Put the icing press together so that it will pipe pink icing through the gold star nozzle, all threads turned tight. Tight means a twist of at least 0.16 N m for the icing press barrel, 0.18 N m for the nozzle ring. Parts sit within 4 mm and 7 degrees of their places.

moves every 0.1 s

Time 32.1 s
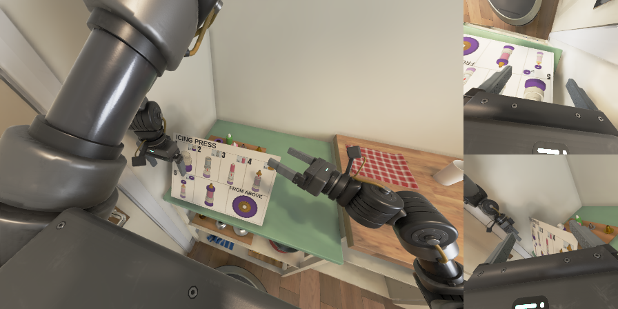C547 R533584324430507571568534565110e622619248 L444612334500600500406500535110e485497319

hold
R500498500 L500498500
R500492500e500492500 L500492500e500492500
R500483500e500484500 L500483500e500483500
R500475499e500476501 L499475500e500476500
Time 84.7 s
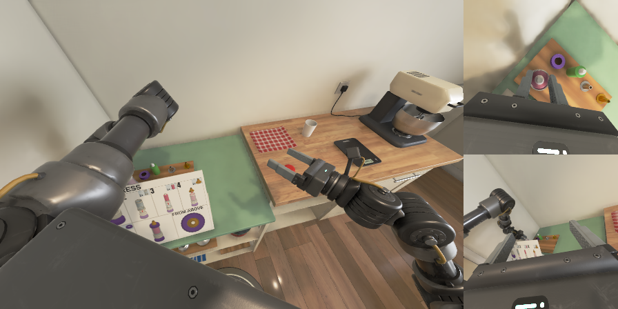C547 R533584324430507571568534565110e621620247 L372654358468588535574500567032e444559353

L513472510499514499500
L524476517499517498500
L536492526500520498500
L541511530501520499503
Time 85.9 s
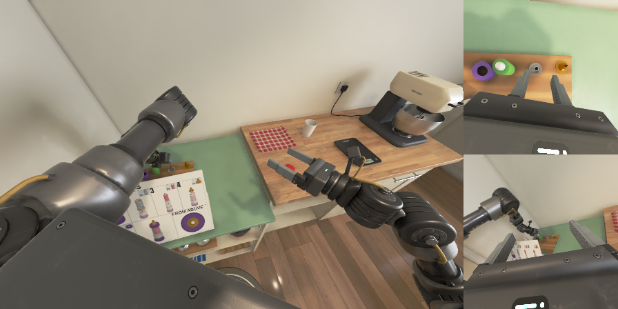C547 R533584325430507571568534565110e621619247 L413665388503586551600497498042e459564351

L540524529505518501500e516528492
L537521526505517501500e513527492
L529517521505513500500e510523493
L521512515504510500500e510521493
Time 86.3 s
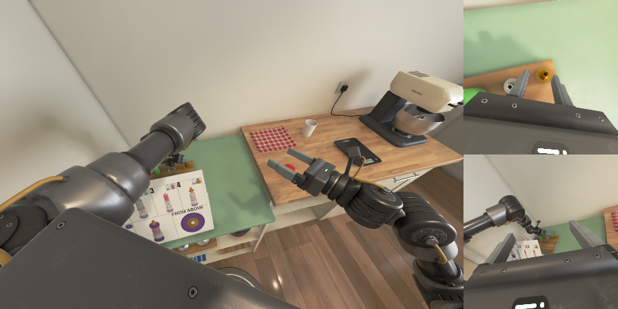C547 R533584324430507571568534565110e621619247 L428674398515583554597499476045e464574348

L512507509502506501500e507515494
L508504505501503500500
L503501502501501500500
L501501500
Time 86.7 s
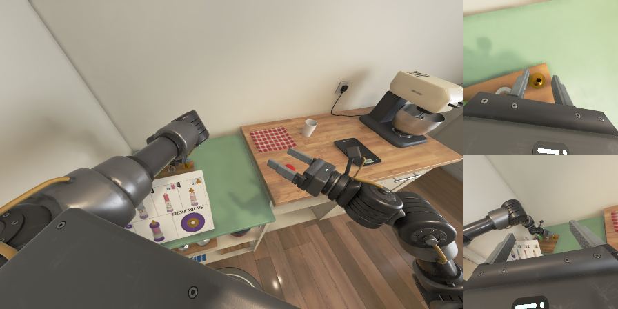C547 R533584324430507571568534565110e621619247 L432676400517582555595500470045e466578346

hold
hold
L500510500
L500520501501500500496
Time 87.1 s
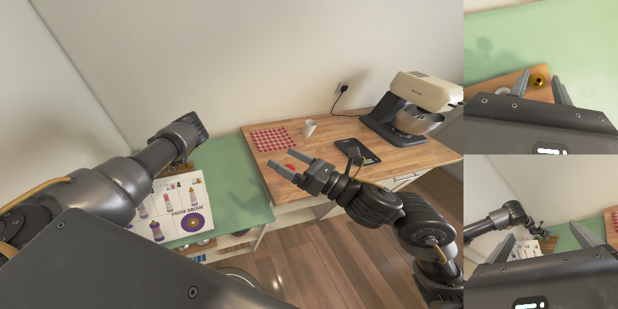C547 R533584325430507571568534565110e621619247 L432679400518581555595500470045e466579346

L499527501
L499525501
L500518500e498516495
L501511500
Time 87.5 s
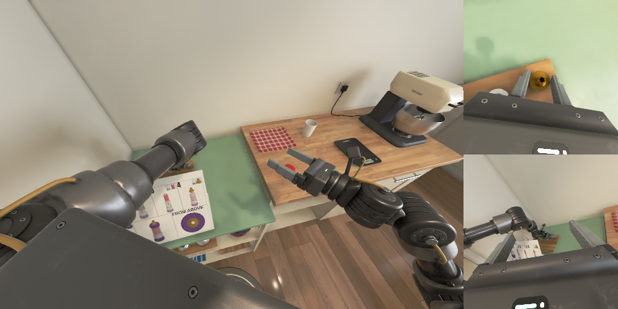C547 R533584324430507571568534565110e621619247 L432687401518581556595500470041e464586344

L501504500
hold
hold
L499500500500500500477
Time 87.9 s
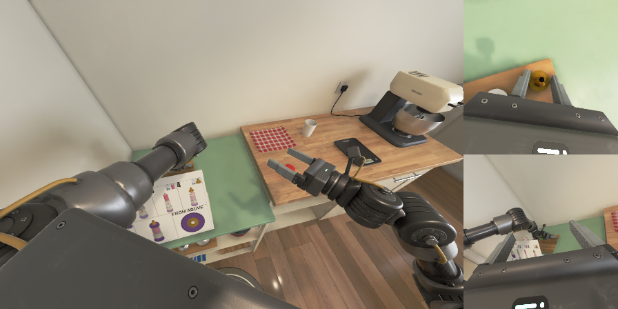C547 R533584325430507571568534565110e621619247 L431688401518581556595500470041e463588344

hold
hold
hold
hold
hold
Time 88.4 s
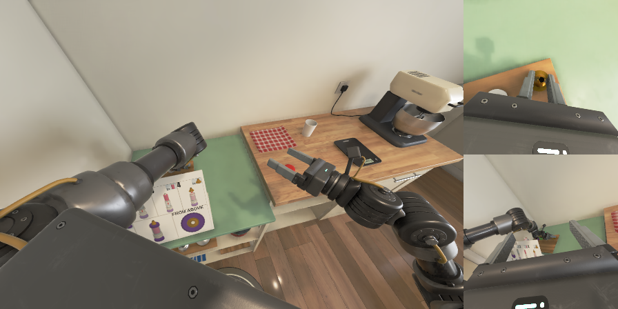C547 R533584325430507571568534565110e621619247 L431688401518581556595500470025e463588344

L495491496498494500500
L489481492496488500500
L479471485493480499500
L470468478492476499500
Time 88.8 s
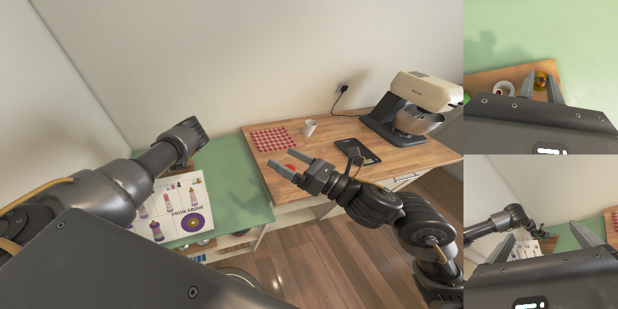C547 R533584324430507571568534565110e621619247 L427682398510583554599499484025e466581345

L464466473492472499500
L460467470493471500500
L459468470494470501500
L457468469495470501500e498466506
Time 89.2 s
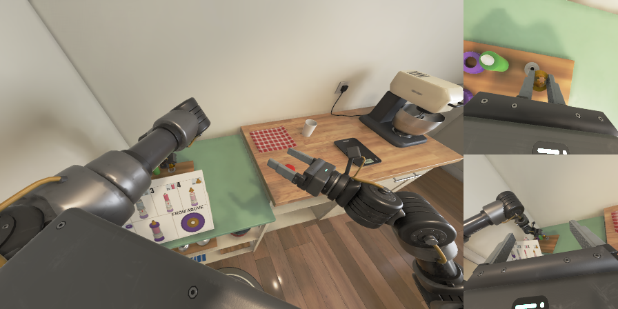C547 R533584325430507571568534565110e621619247 L413669387491588547598498521025e468568348

L458467469497469501500
L457467468498469502500
L458467468499469503500
L457467468500470504500
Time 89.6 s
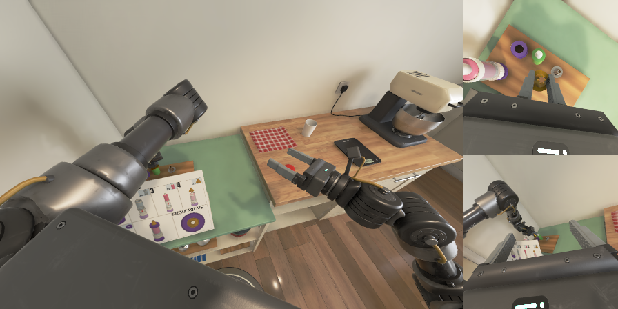C547 R533584325430507571568534565110e621620247 L396657376472589537581501558025e466557349

L457468468502470505500
L457470468503470505500
L458476468504471506500
L460485470504474506500e491499502
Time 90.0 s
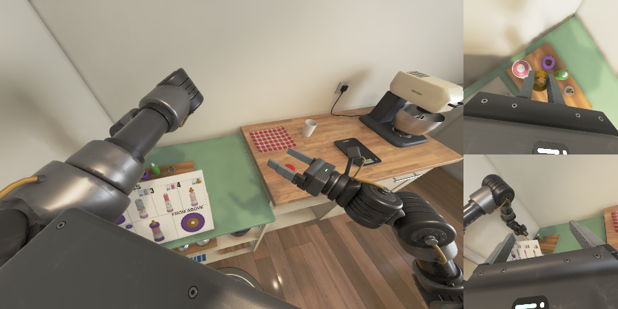C547 R533584325430507571568534565110e621620247 L380645363454585526552502585025e464551350

Re501500501 L470499477504479505500e494510502
L482510487503485504500e498517500
L493513495502491503500e503517499
L499509499501495502500
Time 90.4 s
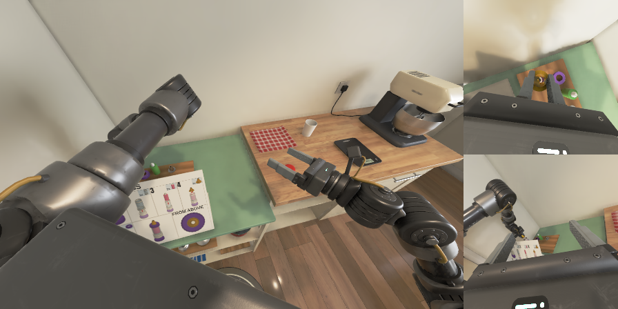C547 R533584324430507571568534565110e622619247 L371647357445582518532500595025e463556350

L500504499
hold
hold
L500500500
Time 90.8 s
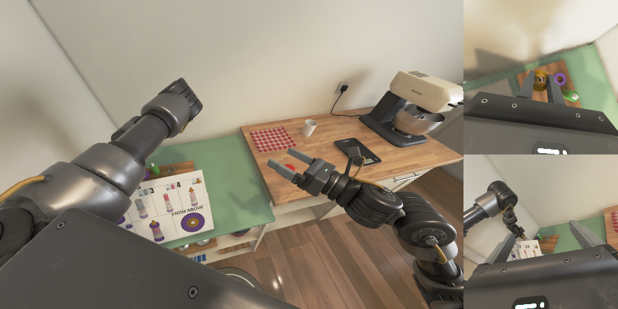C547 R533584325430507571568534565110e621619247 L371648357444581517530500596025e463557350

hold
L500502501
L500506501
L499510501
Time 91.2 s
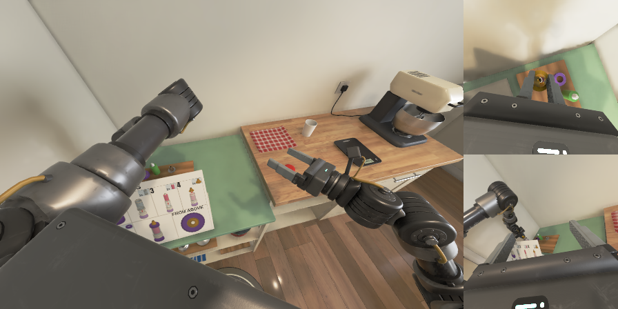C547 R533584325430507571568534565110e621619247 L371649357444581517530500595025e463558350

L499513500
L500512500
L500509500
L501505500500500500514
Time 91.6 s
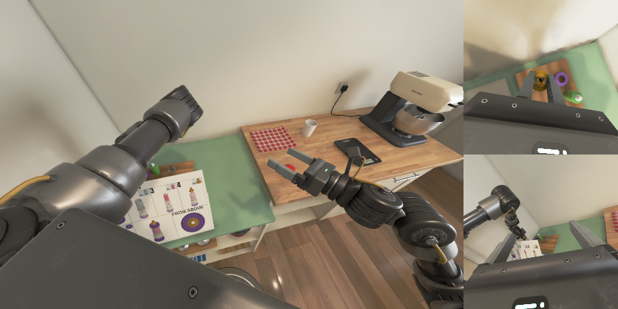C547 R533584324430507571568534565110e621619247 L371653357444581517530500595025e463562350

hold
hold
hold
hold
hold
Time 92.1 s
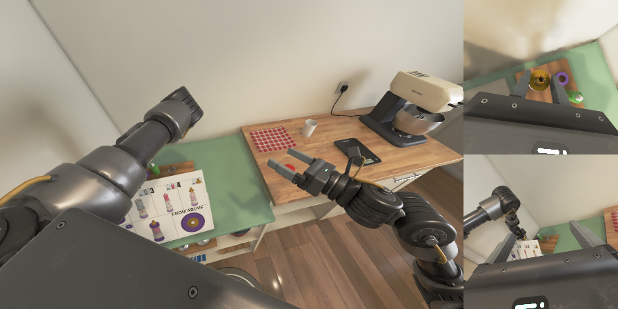C547 R533584325430507571568534565110e621619247 L371654357444581517530500596039e463563350

L500492500496505499503
L499484501491512498509
L495476503486519496500
L490476507483525495506
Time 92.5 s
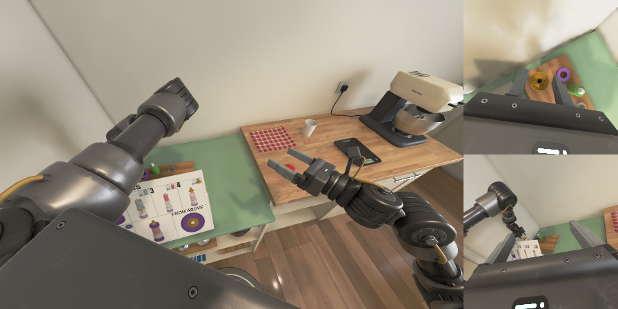C547 R533584325430507571568534565110e621619247 L370648358449585515546511588054e460557351

L482488513481529494500
L476505517481531493505
L476520520482531492500
L481526521484531492506
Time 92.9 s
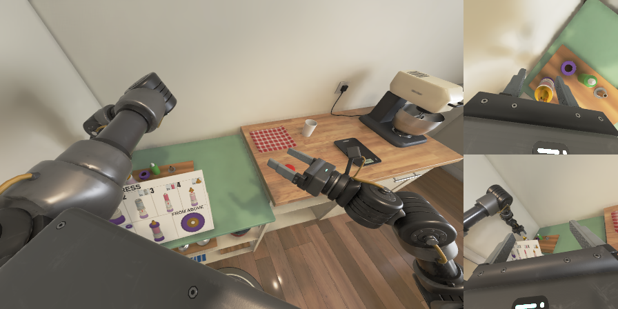C547 R533584324430507571568534565110e621619247 L362650365463592511578524558064e444555353

L491530523486532492500
L501529524487533492506
L512528525488533492500
L518527524489533491505
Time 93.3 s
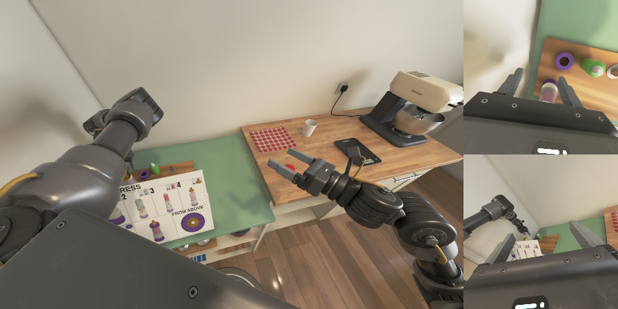C547 R533584325430507571568534565110e621619247 L363661374477597507597522514076e432564353

L521528522491533491500
L519530519492533490500
L517532515493533490500
L512532510494531491500
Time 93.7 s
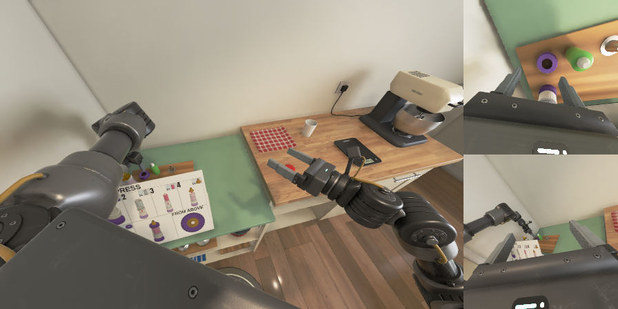C547 R533584324430507571568534565110e621619247 L370673381491600502595509469076e423574350

L508527506497525492500
L503520503498518494500
L501512501500511496500
L501507500500506498500
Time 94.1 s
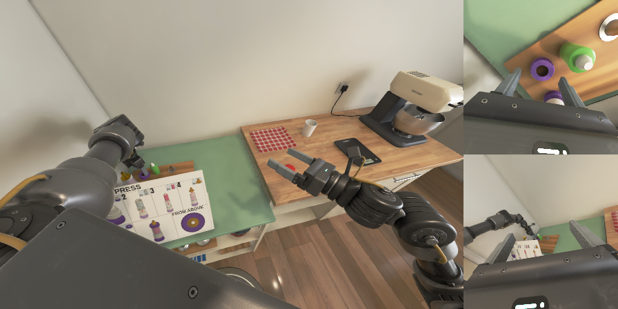C547 R533584324430507571568533565110e622619247 L372681382499600500585501448076e412581345

hold
L501501500500501499500
hold
L499500499500500500500
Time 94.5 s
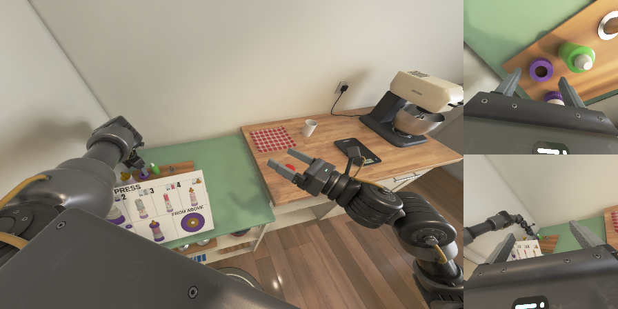C547 R533584325430507571568534565110e621619247 L372681382500600500585500447076e411582345

hold
hold
hold
L501508501500500500497
L501517501500500500496
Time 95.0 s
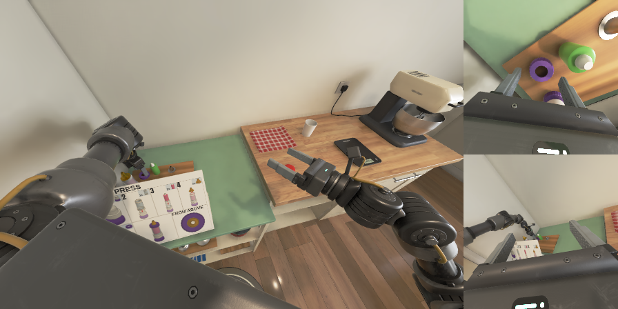C547 R533584325430507571568534565110e621619247 L372682382500600500585501447073e410583344

L501520500
L500518500
L500512500
L501507500
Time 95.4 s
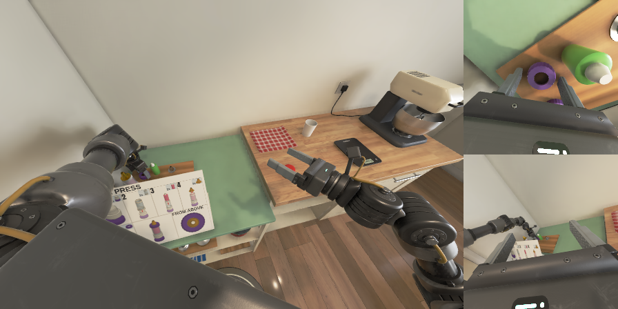C547 R533584324430507571568534565110e622619247 L373689382500600500585500447072e406588341

L501503500
hold
hold
L499500500500500500474
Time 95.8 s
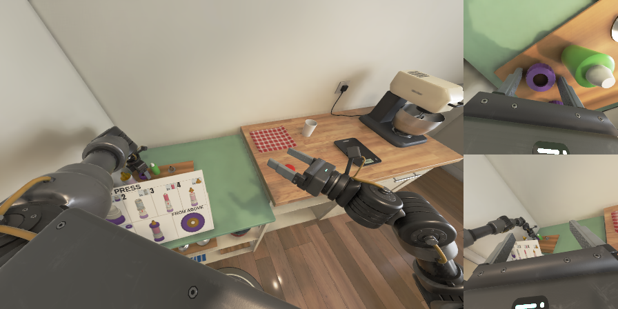C547 R533584325430507571568534565110e621619247 L373690382500600500585500447072e405589340

hold
hold
hold
hold
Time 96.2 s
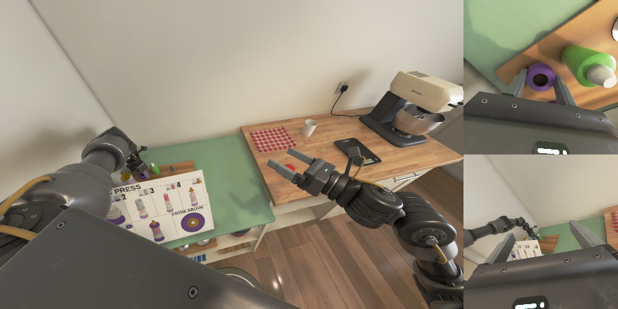C547 R533584325430507571568534565110e621619247 L372690382500600500585500447054e405589340

hold
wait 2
L501488499500495500500
L501475499500490499500
L501458500500483500500
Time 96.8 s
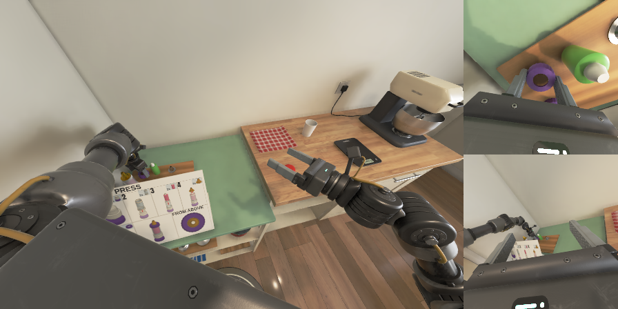C547 R533584324430507571568533565110e622619247 L373686382500600501588500452054e409585343

L500449500499478500500e520454519
L501442499499475500500
L500440497499474500500
L500442492499474500500
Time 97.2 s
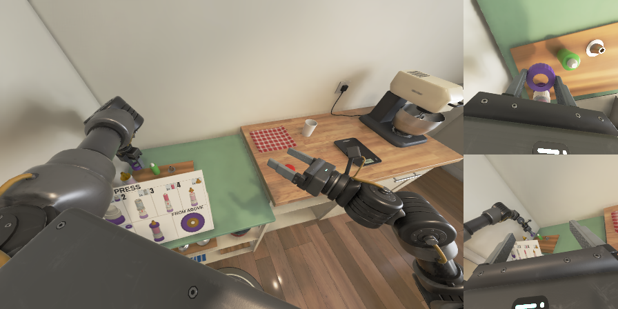C547 R533584325430507571568534565110e621619247 L372665382500600501598500481054e416567350

L500443487499474500500
L501449476499474499500
L501456465499474500500
L501470454499474500500
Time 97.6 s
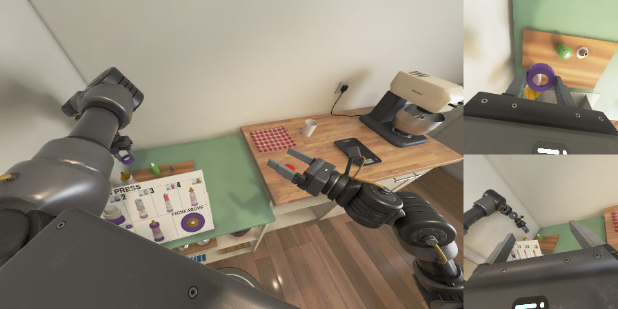C547 R533584324430507571568534565110e621619247 L372645374500600500599500516054e423550352

L501484451499476500500
L501498459499481499500
L501506471499486500500
L500509485499491500500
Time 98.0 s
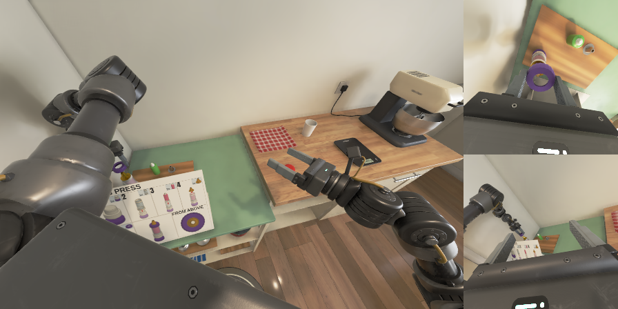C547 R533584325430507571568534565110e621619248 L373642358500600500591500542054e427545352

L500508494500495500500
L500505498
L500502499500499500500
L500500500
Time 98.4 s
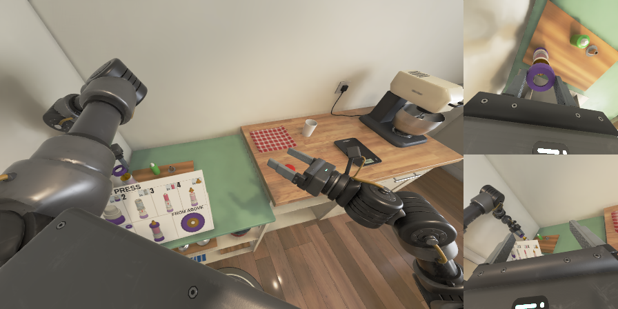C547 R533584324430507571568534565110e621619247 L373644356500600500589500546054e426547352

hold
hold
L500507500
L500515500
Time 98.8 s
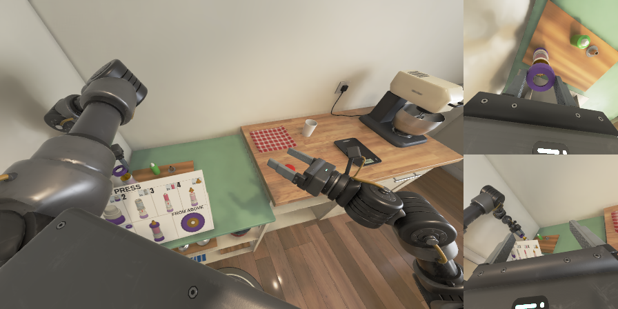C547 R533584325430507571568534565110e621619247 L373646357500600500589500546054e426547352

L500521500
L501521500
L501519500
L500515499
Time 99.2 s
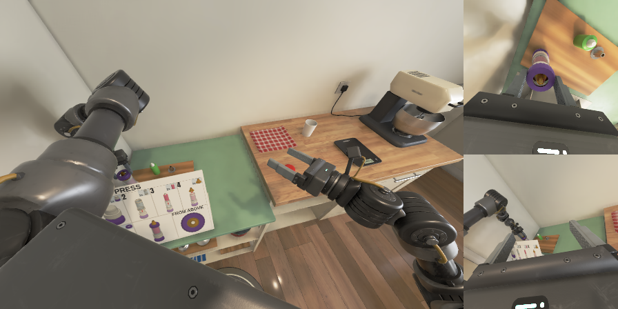C547 R533584324430507571568534565110e622619247 L373654357501600500589500546054e426553352

L500512500
L500509500500504501500
L500506500500523500500
L500503500500544500500
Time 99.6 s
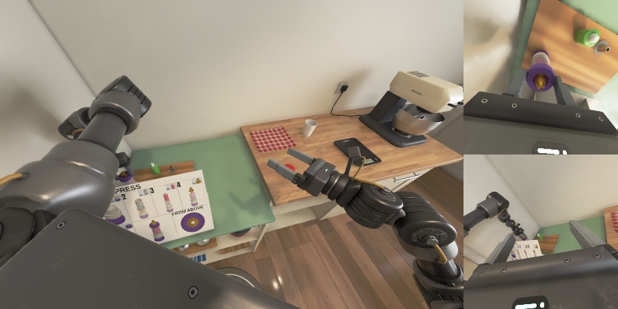C547 R533584325430507571568534565110e621619248 L373656357500600500596500530054e425557353

L500503500500558500500
L500503500500562500500e506517500
L500503500500563500500e502510500
L499503500500563500500e500505500
